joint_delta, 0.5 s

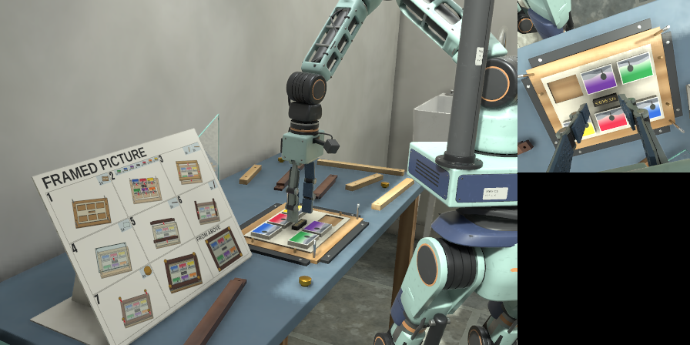R joints -36 49 52 120 -61 43 -102, 113 408 55, 1 0 -100, -78 63 0, 61. Torso joints 385. Base. Camera -1103 680 516, 95 -13 -29, -13 -99 2

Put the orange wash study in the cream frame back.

R611411459491593472669500 B500500500
